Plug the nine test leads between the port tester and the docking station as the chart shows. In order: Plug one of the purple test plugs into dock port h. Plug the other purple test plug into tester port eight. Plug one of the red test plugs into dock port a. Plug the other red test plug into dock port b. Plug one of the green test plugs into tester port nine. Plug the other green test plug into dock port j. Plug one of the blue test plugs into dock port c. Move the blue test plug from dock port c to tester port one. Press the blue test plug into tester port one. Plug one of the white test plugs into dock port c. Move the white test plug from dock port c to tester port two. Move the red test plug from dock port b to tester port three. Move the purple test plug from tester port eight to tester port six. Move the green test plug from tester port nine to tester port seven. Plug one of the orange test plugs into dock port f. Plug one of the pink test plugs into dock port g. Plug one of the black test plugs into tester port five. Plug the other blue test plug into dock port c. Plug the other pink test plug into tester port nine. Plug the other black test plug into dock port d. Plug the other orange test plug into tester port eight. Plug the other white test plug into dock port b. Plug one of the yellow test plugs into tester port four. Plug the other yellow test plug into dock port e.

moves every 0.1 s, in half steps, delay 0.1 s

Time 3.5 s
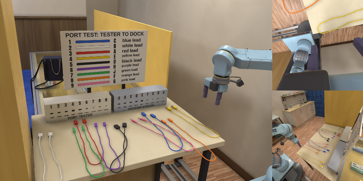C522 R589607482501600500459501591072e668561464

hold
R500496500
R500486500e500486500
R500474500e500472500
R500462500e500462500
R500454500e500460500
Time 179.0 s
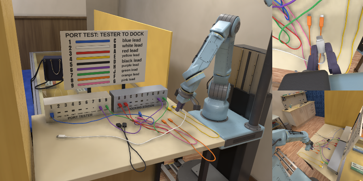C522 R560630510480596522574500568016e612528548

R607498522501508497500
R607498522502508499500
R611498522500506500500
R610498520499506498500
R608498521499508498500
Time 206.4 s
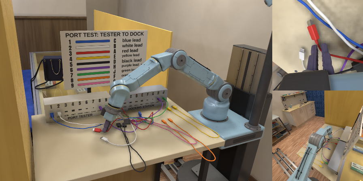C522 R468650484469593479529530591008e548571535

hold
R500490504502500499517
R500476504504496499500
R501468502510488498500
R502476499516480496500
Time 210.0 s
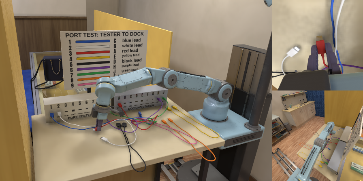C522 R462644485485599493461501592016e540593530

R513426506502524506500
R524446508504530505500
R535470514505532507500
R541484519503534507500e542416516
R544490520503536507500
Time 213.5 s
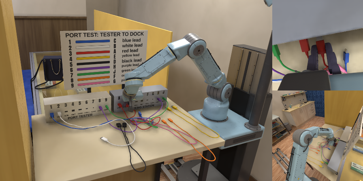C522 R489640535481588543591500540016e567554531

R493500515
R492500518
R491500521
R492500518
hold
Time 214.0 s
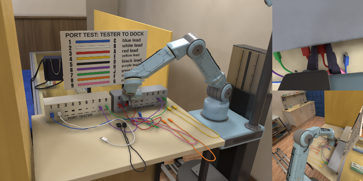C522 R488640538481589543592500540016e566553533

R498500505
R501500497
R501500497
R501500497
hold
hold
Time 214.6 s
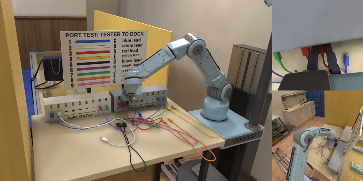C522 R488640538481588543592500540016e567553532

R501500497500500500514
R501500497500500500505
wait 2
R500500500
R499498498
R500494496495500504500
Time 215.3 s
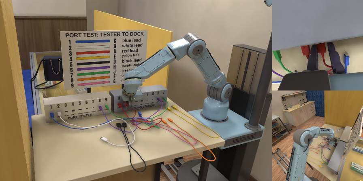C522 R488640537481588543592500540021e567554532

R503486490490498512500
R507480491484496519500
R509482490479496525500e535460531
R508486493476496526500e537460531
R509488495476494526500e538466522
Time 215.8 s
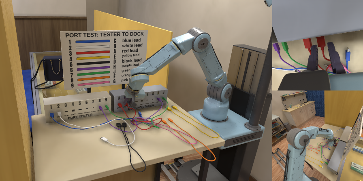C522 R489636535464589528588523541021e574545537

R510490492475494529500e539470517
R510492492476494528500
R508496493476496528500
R507500491476496528500
R505506492476494528500
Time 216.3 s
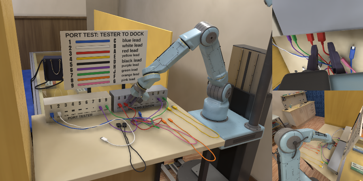C522 R492634533440580506576554536021e584540538

R502510493476494526500
R496512495479494523500
R486514497486496518500
R484514497492498512500
hold
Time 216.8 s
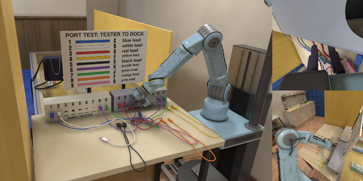C522 R490638531427567492563572528021e583544530

hold
hold
hold
R502502499500500500495
R503506501
R504508505
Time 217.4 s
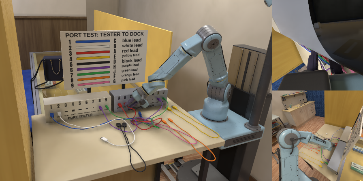C522 R490639531426567491563573527016e583544530

R502508506
R501504504
hold
hold
R500500500500500500484
hold
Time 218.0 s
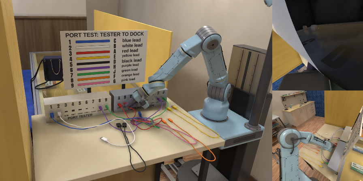C522 R491639532426567491563573528016e583544529

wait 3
R500500500
hold
hold
R501500497
R502500495
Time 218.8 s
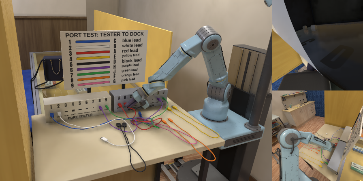C522 R491640532426567491563573527005e583544529

R503500490
R504500488
R504500488
hold
hold
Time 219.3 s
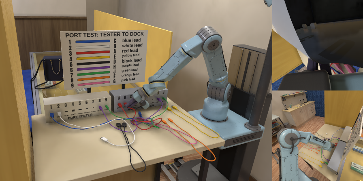C522 R491640531426567492563573527004e583545528

R503500492498498501517
hold
hold
hold
R499500503
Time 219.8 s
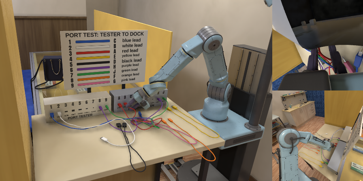C522 R491640530426567491562573527023e584545528

hold
hold
R494496502503506503500
R489492504505510509500
R489492506505508509500
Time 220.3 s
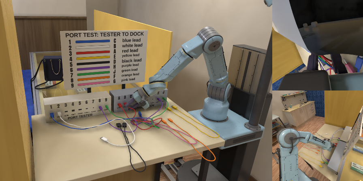C522 R490639531424565495561574526023e585546525

R492496512505506507500
R492498514
R494500513501502502500
hold
R499500503
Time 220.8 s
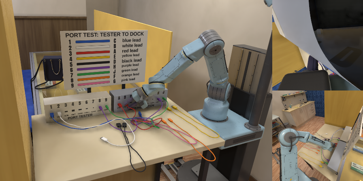C522 R488638534422562499560576526023e584548522

hold
hold
R502502499
R503504501502502499500
R503504501
R503504501
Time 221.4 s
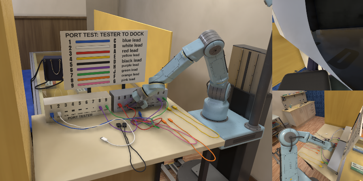C522 R489639534422562500560576526023e585549521

hold
hold
hold
R501500502500500500477
hold
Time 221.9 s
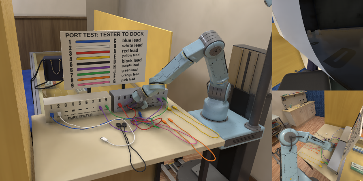C522 R489639534422562500560576526021e585549521

hold
hold
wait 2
R500500500
R501500497
R503500492
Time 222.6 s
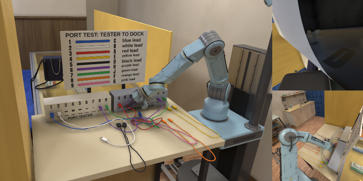C522 R489639534421562500560576526017e585549521

R505500490
R505502490
R505502490
hold
hold
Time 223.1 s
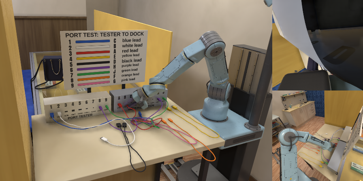C522 R489639534421562501559576526017e585549520

R505502492496498501500
R503500492495498504500
R505500492496500506500e504508483
R505502490496500506500e507510480
R506502487
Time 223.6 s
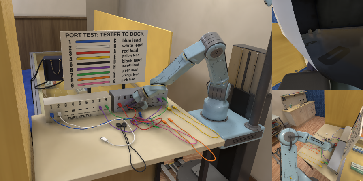C522 R489639534418558499556579524016e586551517

hold
R506502487
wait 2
R505502485
R507502485
R508502482
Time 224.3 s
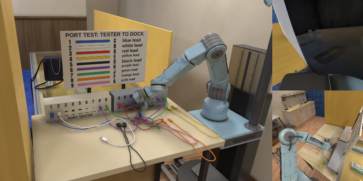C522 R489638534418557499555580524016e586551517

R509502479
R509502477
R509502477
R509502477
hold
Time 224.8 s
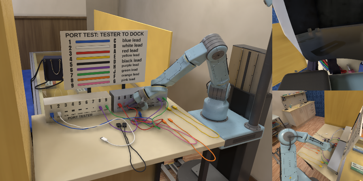C522 R489638533418557500555580524016e587552516

hold
hold
R503504497
R506508498
R504506500
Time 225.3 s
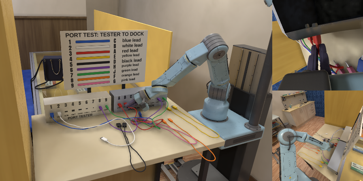C522 R491640531418558498556579524004e587551516

hold
hold
R500500500500500500517
hold
hold
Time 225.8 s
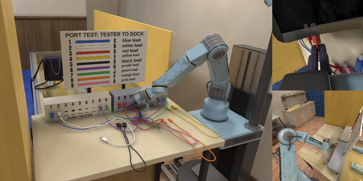C522 R491640531418558498556579524013e587551516

hold
hold
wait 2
R497498499
R502494499502500495500
R509490501505498485500
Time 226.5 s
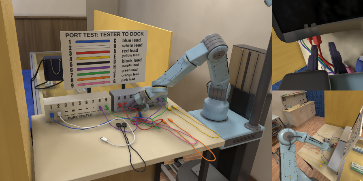C522 R491639531419559499557578525023e587551517

R510488505506498476500
R505488507508500469500
R498488507511498466500
R497488508511498466500
R497490508511498466500
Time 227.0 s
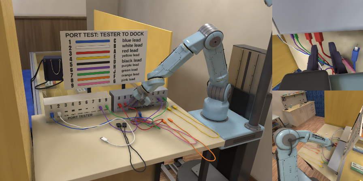C522 R492636533438579503575558532023e583540537

R496490506509498467500
R494492507509498467500
R495496508509498467500
R492502507511498466500
R490506508511500466500
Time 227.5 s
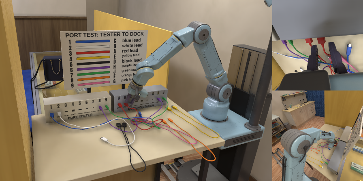C522 R490634534465593511588529538023e573541549

R489510506509500467500
R490514508509498467500
R492520507509498473500
R494524507506500481500
R498522505503500490500
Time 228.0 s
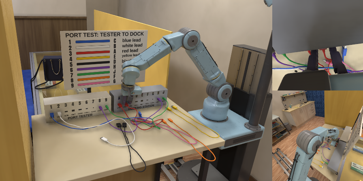C522 R488639536491598518592501540023e562550548

R499510503
hold
R498500501500500500500
hold
R500500500
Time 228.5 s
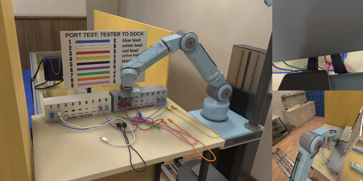C522 R488640537492598518592500540023e561551548

hold
R502498499499500498500
R503498501
hold
R503500501
hold
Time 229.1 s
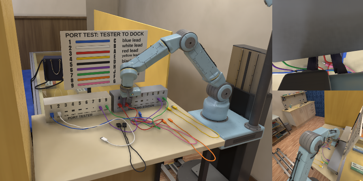C522 R488640537493598518592499540023e561551549

hold
hold
R500500500500500500477
hold
hold
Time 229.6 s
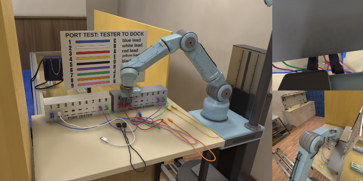C522 R488640537493598518592500540017e561550549

hold
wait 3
R502500495
R503500492
R504500488
R506500487
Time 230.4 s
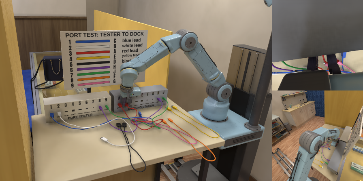C522 R488640537492598519592500540016e561550548

R505500490
hold
hold
R517500500
R535500502
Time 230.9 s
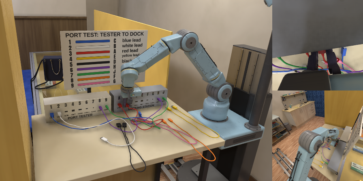C522 R489640535493598518592499540016e562550548

R540498509
R532500516
R518500513
R506500504
hold
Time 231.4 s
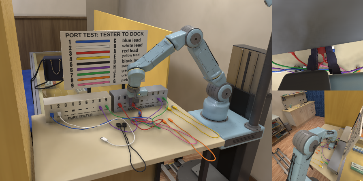C522 R497640538492598518592500540016e567546549

hold
R499500503
R497500508
R495500510
R495500510
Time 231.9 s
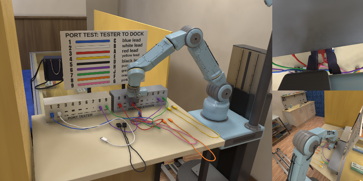C522 R497640539493598518592499540016e567546550

R495500510
R495500515
R492500518
R491500521
R492500518
